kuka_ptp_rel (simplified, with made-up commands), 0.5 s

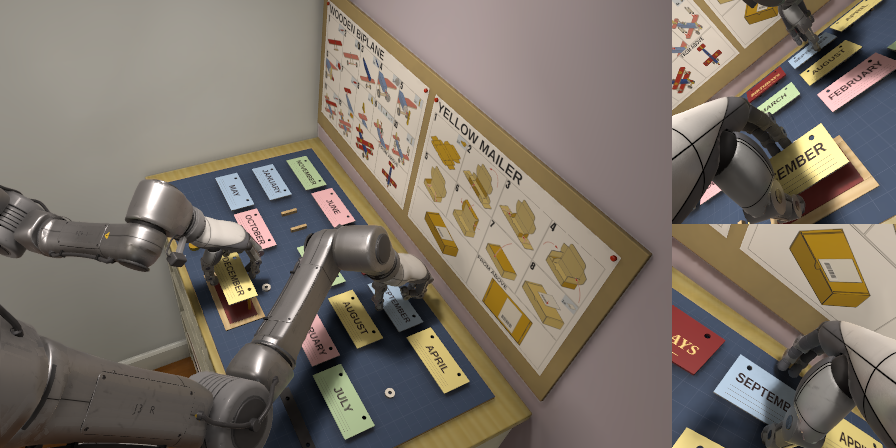R joints 32 11 -29 73 0 -67 46, 738 -161 44, 0 0 -100, 99 -16 0, 66, tips 12 10 134, 25 92 136, 7 93 135, -11 43 71. L joints 10 13 -50 118 -10 -87 46, 478 37 74, -1 0 -100, -99 16 1, 55, tips 13 -15 134, 26 -87 135, 7 -86 136, -11 -43 70. Torso joints 898. Base. Camera 223 -576 868, 45 55 -70, 81 -58 7

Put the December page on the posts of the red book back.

L: PTP_REL {A1 -0.50, A2 0.10, A3 -0.33, A4 -0.95, A5 -0.45, A6 1.30, A7 0.36}
L: GRIP(52.6)
